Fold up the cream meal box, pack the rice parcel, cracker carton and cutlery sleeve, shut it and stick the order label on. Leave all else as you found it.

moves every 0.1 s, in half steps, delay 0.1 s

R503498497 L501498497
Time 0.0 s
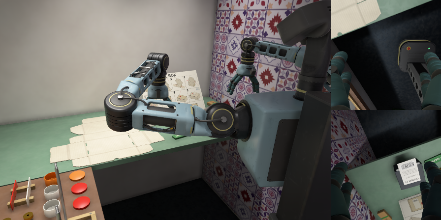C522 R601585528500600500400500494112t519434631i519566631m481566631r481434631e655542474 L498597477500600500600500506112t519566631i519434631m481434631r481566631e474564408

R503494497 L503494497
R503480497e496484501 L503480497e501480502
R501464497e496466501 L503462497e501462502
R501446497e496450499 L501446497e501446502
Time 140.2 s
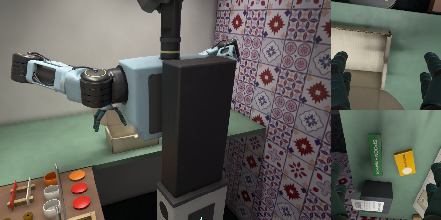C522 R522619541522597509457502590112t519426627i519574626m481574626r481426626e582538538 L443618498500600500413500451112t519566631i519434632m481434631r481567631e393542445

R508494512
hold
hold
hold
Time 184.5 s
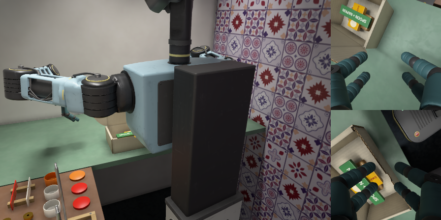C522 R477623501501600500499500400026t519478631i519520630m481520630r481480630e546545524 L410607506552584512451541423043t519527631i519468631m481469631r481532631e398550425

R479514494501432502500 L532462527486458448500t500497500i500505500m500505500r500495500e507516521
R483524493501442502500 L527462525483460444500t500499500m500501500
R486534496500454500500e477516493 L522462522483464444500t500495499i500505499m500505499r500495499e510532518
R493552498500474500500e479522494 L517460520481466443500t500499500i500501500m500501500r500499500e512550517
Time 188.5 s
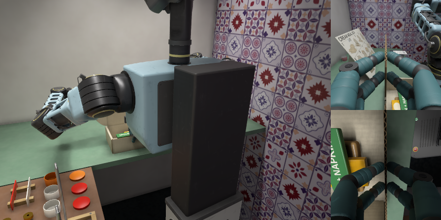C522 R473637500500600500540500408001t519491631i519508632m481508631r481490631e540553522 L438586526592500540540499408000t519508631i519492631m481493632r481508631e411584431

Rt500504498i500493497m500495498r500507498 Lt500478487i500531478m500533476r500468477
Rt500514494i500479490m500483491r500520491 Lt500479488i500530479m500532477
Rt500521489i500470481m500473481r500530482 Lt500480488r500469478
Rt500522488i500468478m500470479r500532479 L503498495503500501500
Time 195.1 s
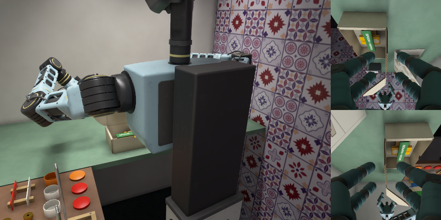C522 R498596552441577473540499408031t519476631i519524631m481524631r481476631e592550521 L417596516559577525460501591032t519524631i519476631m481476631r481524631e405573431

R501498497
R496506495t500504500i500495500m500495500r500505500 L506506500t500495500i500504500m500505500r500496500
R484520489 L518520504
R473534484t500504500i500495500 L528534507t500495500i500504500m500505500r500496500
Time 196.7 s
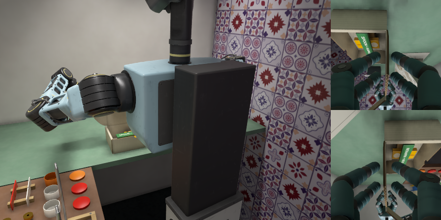C522 R489608548441577473540499408016t519484631i519516631m481517631r481484631e587554523 L426608520559577525460501591015t519516631i519484631m481484631r481516631e407576431

Le477450495
Le479446494
Le483446499
Le487448500
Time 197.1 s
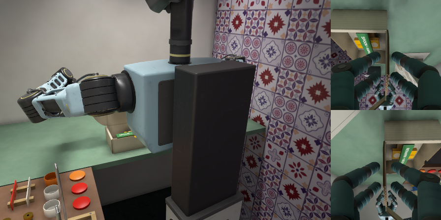C522 R489608548441577473540499408016t519484631i519516631m481516631r481484631e587554523 L426608520559577525460501592016t519516631i519484631m481484631r481516631e403566430

Le492460503
hold
hold
hold
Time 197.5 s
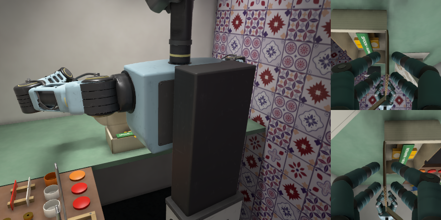C522 R489608548441577473540499408016t519484631i519516631m481516631r481484631e587554523 L425608520559577525459501591016t519516631i519484631m481484631r481516631e401561429

Rt500503500i500497500m500495499r500503500 Lt500496500i500503500m500503500r500497500
Rt500505500i500495500m500494499r500504500 Lt500495500i500505500m500504500r500495500
Rm500494500r500504500 Lt500495500m500504500
Rt500505500i500495500m500495500r500504500 Lt500495500i500505500m500504500r500495500
Rt500505500i500495500m500496500r500504500 Lt500495500i500505500m500504500r500495500
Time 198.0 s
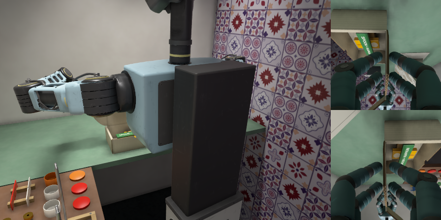C522 R489608548441577473540499408007t519488631i519512631m481510631r481488631e587554523 L425608520559577525460501591006t519511631i519488631m481488631r481512631e401561429

Rt500505500i500495500m500495500r500504500 Lt500495500i500505500m500504500r500495500
Rt500501500i500495500m500499500r500504500 Lt500499500i500505500m500504500r500495500
Rt500499500i500500499r500504500 Li500500499m500504500r500500499
Rt500503498i500497498m500496498r500502499 Lt500496498i500505498m500503499r500496498
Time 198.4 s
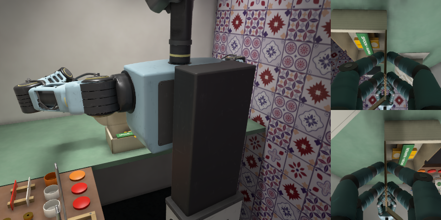C522 R490608548441577473540499408002t519491631i519508631m481508632r481492631e587554523 L425607520559577525460501591001t519508632i519491631m481492631r481509631e401561429

Rt500512495i500485492m500483492r500514493 Lt500488494i500516492m500514493r500484492
Rt500519490i500474485m500473484r500524485 Lt500481490i500526485m500524485r500473485
Rt500521489i500470481m500469480r500528482 Lt500479488i500530480m500528481r500470480
L501498496500498500500i500530480r500471481
R504498494500512500500 L502498493500488500500
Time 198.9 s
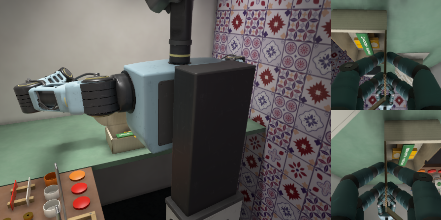C522 R489608548441577473540499408000t519493630i519506630m481506631r481493630e587554523 L426608520559577525460501591000t519506630i519493631m481493630r481506630e401561429

R505498490500528500500t500519489 L504498488500472500500
R507500478501554497500e545478483 L510498480499446503500e472486436
R509500470501578497500 L516498473499422503500
R504500463499592498500 L524498471500406500500
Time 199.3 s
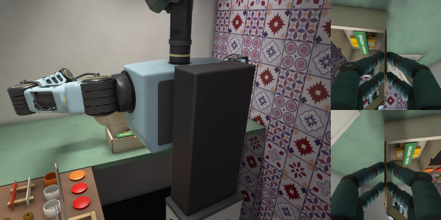C522 R490608547438577487519499402000t518493630i519506630m481506631r481493630e594551520 L426608519551578537440501580000t519506630i519493631m481493630r481506630e397559419

R499500460500596500500 L529500473502402499500
R493502460500598500500 L533500480502402499500
R487502462503602501500 L539500485502400499500m500529481r500474482
R481502464506606504500 L541502490506398500500
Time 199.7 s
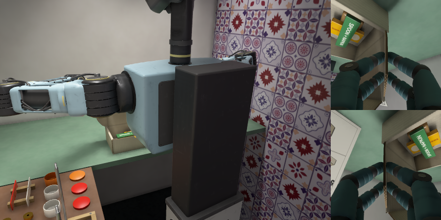C522 R490608541443578524461500408000t518493630i519505630m481506631r481493630e594548520 L431608514520578559405500532000t519506630i519493631m481492630r481505630e395556410

R478502467509606508500 L542502494509396501500
R478502467512598511500e372538535 L541504497515404501500e527526586
R481506468516582516500e377540523 L538506493522416503500
R490512465523562518500e396546510 L533512487530438507500
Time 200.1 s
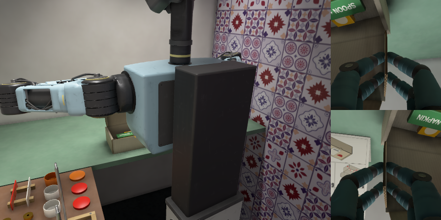C522 R487608535466574558414501449000t518493630i519505630m481506631r481493630e574554526 L437608513480574564404499471000t519506630i519493631m481492630r481505630e398560423

R502518461532538521500e422544501 L528518476538462512500
R511526458541518522500e444544496 L525524466544484517500
R515532457548506524500 L521532461549494519500
R516536459550500523500 L518536460550500523500
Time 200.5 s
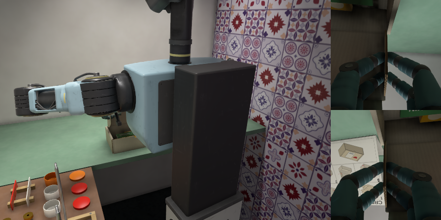C522 R487612529472552581405497469000t518493630i519505630m481506631r481493630e563561526 L441612508459552575413503451000t519506630i519493631m481492630r481505630e401568426

R517540463551496521500 L515540463551504525500
R516542467551492519500e466566480 L514542466547508526500
R518542473549488515500e485574475 L511542469543512528500
R516540478546488510500e499574473 L508540474537512528500
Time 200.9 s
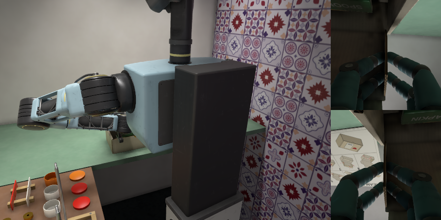C522 R490618524465524591406496465000t518493630i519505630m481506631r481493630e557573523 L443618503456524587411504454000t519506630i519493631m481492630r481505630e404578423

R514536480541490507500i500473482r500528482e506566473 L506536479532510527500
R512528485532492506500e505550477 L504528486526508521500
L503516490
R503506495
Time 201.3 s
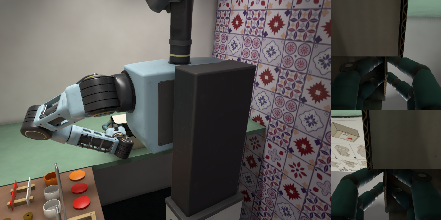C522 R492623522459501591409501459000t518493630i519506630m481506631r481493630e557582519 L444623500460501592408499460000t519506630i519493631m481493630r481505630e406583423

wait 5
L503500501
hold
hold
Lt500484492i500524485m500524486r500477486
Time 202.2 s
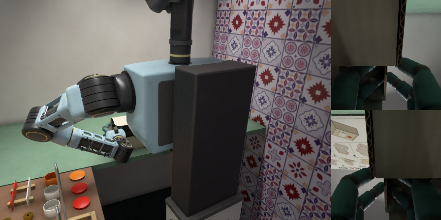C522 R492624521459500591409501459000t518493630i519506630m481506631r481493630e557582519 L444623500460500592408499460000t519507631i519493631m481492630r481506631e407583423

L502498499t500494498i500510496m500510496r500491496
Lt500501500i500499500m500499500r500501500
Lt500503500i500497500m500497500r500503500
Lt500504500i500495500m500495500r500504500
Lt500516500i500484500m500484500r500516500
Lt500528500i500474500m500473501r500528500
L501500497t500527500i500473500m500474501r500528500
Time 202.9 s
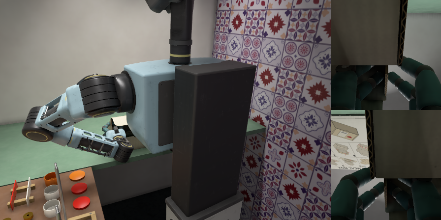C522 R492624521459500591409501459000t518493630i519506630m481506631r481493630e557582519 L444623500460500592408499460019t519518631i519483631m481482631r481517631e407583423

Lm500482500
hold
hold
hold
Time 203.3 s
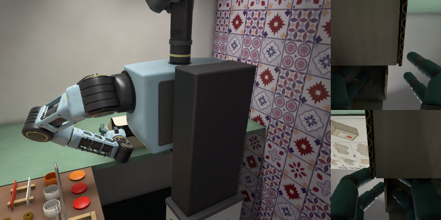C522 R492624521459500591409501459000t518493630i519506630m481506631r481493630e557582519 L444624500460500592408499460064t519540631i519460631m481460631r481540631e407583423

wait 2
L503498495
L506498487
L509498478
L515496463e499516473
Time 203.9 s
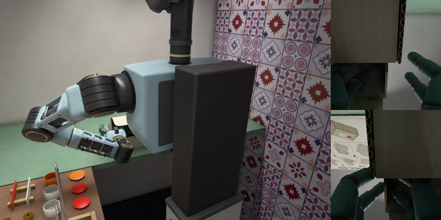C522 R492624521459500591409501459000t518493630i519506630m481506631r481493630e557582519 L445623498460500592408499460064t519540631i519460631m481460631r481540631e407583423

L521494451e500524458
L526492440e502528451
L528492438e505528452
Rr500528481 L524494447e506524460
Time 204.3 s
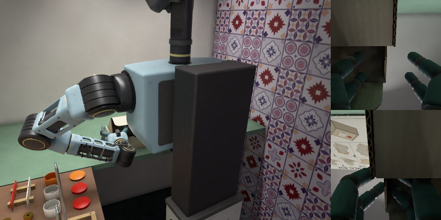C522 R492624521459500591409501459000t518493630i519506630m481506631r481493630e557582519 L449622489460500592408499460064t519540631i519460631m481460631r481540631e407588414

L516496461499500504500e504516469
L498494469490498520500e495502474
L483492470476496540500e490494463
L471492472466494556500e485486461
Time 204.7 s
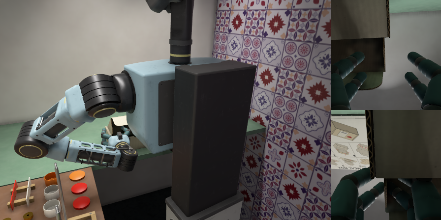C522 R492624521459500591409501459000t518493630i519506630m481506631r481493630e557582519 L449621482459502591409486460064t519540631i519460631m481460631r481540631e406589408

L468490473463496559500e483478468
L465490478461496560500e480472479
L463492485459498558500e480468486
L459494497457498559500e480464490
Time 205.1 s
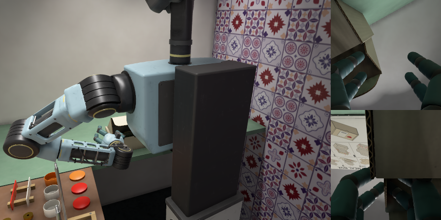C522 R492624521459500591409501459000t518493630i519506630m481506631r481493630e557582519 L443620478456508589423445467064t519540631i519460631m481460631r481540631e402584403

L455496509455500555500
L446496533450502551500
L437494557445506544500
L432482580439508533500
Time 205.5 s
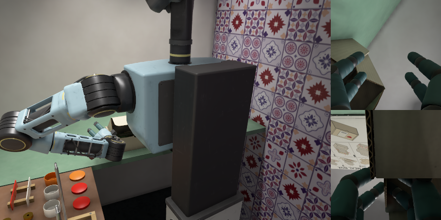C522 R492624521459500591409501459000t518493630i519506630m481506631r481493630e557582519 L433620483452520586447416490065t519541631i519460631m481460631r481540631e399576402

L437470593435508520500e479428530
L457450584431508509500e480420541
L479434564430512500500
L508426529429514497500
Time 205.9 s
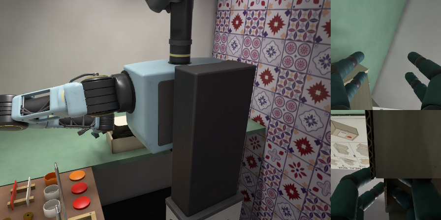C522 R492624521459500591409501459000t518493630i519506630m481506631r481493630e557582519 L423612499455553572456417534065t519541631i519460631m481460631r481541631e395563408

L528428501429516497500
L545436478427518497500
L554444467428520499500
L568456471429520497500e524438576
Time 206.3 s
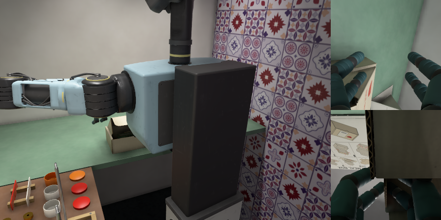C522 R492624521459500591409501459000t518493630i519506630m481506631r481493630e557582519 L430602496462577551461437567065t519541631i519460631m481460631r481541631e396551416

L583468484430518492500e538446599
L603482510438514485500e551464614
L617494532450510477500
L622506547463504470500
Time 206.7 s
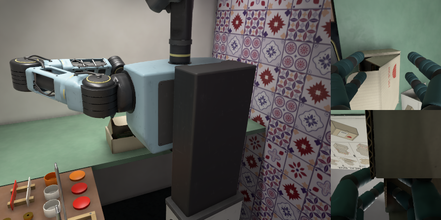C522 R492624521459500591409501459000t518493630i519506630m481506631r481493630e557582519 L447598497472594521465470589065t519541631i519460631m481460631r481541631e404543435

L621510552471500465500
L618514549477498463500
Rt500519490i500473483r500529480 L611520541481496464500
L579536526489496474500
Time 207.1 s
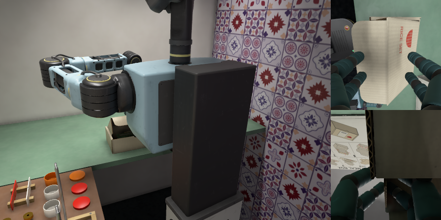C522 R492624521459500591409501459000t518493630i519506630m481506631r481493630e557582519 L469600505493600504461493592065t519541631i519460631m481460631r481541631e417547451

L540552512495496485500
L511544501
L499526498
hold
